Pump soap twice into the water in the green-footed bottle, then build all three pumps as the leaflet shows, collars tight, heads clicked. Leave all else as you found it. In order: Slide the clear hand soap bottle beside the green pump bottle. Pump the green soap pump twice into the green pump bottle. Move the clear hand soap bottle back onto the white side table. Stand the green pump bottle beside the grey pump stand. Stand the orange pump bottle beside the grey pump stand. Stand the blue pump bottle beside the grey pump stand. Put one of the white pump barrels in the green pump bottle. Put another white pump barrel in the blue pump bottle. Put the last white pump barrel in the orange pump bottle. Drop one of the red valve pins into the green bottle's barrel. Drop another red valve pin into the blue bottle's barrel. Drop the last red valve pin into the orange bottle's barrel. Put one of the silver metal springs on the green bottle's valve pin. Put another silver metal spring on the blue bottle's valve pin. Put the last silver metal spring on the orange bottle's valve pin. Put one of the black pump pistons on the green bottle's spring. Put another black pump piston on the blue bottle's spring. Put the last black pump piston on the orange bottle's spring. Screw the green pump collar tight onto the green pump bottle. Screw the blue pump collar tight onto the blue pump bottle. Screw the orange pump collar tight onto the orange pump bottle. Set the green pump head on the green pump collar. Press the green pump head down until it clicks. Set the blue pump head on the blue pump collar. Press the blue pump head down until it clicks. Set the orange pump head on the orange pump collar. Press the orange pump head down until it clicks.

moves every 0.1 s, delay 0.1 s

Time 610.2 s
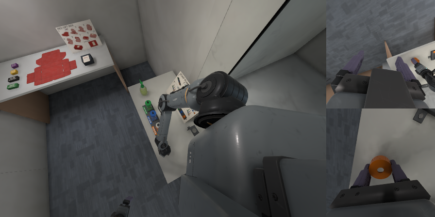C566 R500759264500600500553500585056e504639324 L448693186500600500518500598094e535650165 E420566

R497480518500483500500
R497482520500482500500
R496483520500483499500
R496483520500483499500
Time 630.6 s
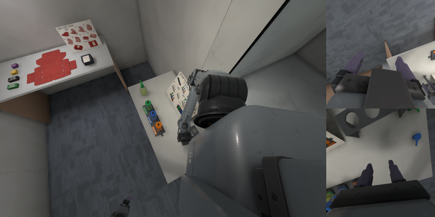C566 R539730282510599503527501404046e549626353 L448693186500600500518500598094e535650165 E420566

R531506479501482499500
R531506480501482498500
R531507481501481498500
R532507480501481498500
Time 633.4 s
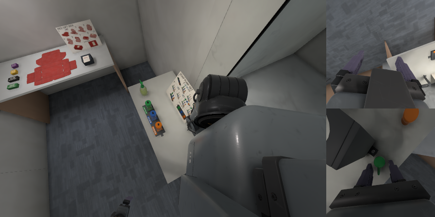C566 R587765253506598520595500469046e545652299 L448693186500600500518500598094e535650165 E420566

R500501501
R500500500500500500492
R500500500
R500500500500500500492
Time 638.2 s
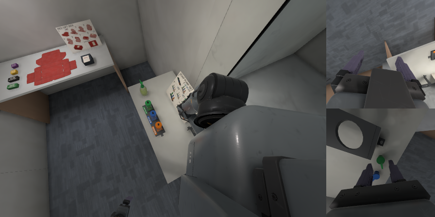C566 R576752254500600500584500445046e533649316 L448693186500600500518500598094e535650165 E420566

R499518499e518501497
R501520500500501500500e519501496
R500518500e516501495
R499515500e511501494
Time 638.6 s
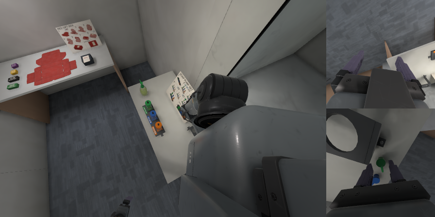C566 R576760254500600500583500445046e541650314 L448693186500600500518500598094e535650165 E420566

R499514500500500500492e506502493
R500513499
R500512500500500500492
R501507500
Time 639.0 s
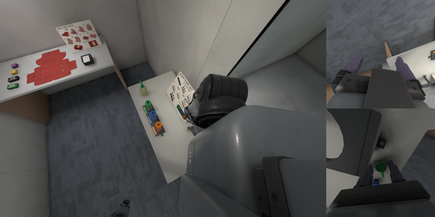C566 R576766253500600500583500445046e543650311 L448693186500600500518500598094e535650165 E420566

R500502500500500500492
hold
R499500500500500500492
hold
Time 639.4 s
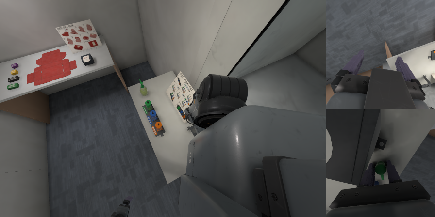C566 R576767253500600500583500445035e543650310 L448693186500600500518500598094e535650165 E420566

R500500501500500500492
hold
R500500500500500500492
hold
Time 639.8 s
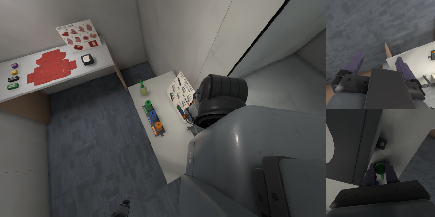C566 R576767254500600500583500445028e543650311 L448693186500600500518500598094e535650165 E420566

hold
R500488500
R499476501
R495470506500501500500
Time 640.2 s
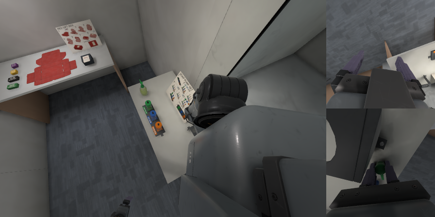C566 R576765253500600500583500445028e543650312 L448693186500600500518500598094e535650165 E420566

R490467510
R484466515500502500500e489488532
R479468520500503500500e490485535
R475473524500503500500
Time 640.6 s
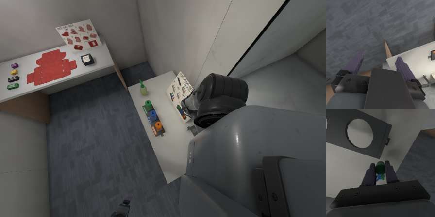C566 R571751257500600500582500443028e538646325 L448693186500600500518500598094e535650165 E420566

R471479528500504501500
R467485531500505501500
R464489534500505500500
R462490535500505500500
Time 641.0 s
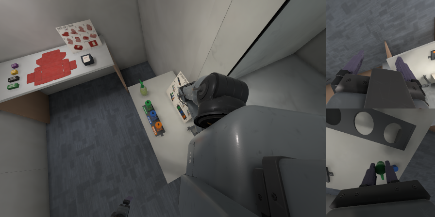C566 R559741270500600500578500438028e534637341 L448693186500600500518500598094e535650165 E420566

R462490536500505500500e496471532
R462490536500505500500
R461490536500505500500
R462490536500505500500
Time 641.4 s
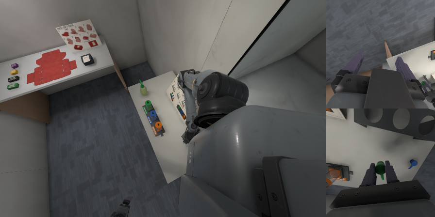C566 R542736285500600500573500432028e533624355 L448693186500600500518500598094e535650165 E420566

R462490535500505500500
R462490535500505500500
R462490535500505500500e494476514
R463490536500505500500
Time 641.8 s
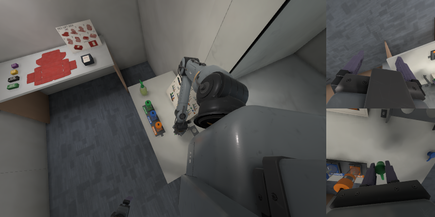C566 R525731301500600499568500427028e533612364 L448693186500600500518500598094e535650165 E420566

R462490537500505500500
R462490536500505500500
R462489535500505500500
R462490535501505500500
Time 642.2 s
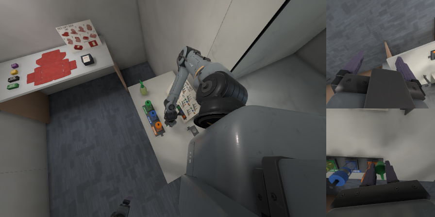C566 R508727318499600499562500421028e531603369 L448693186500600500518500598094e535650165 E420566

R462490536501505500500
R462490536500505500500
R462491536500505500500
R461493536500505500500e486495500
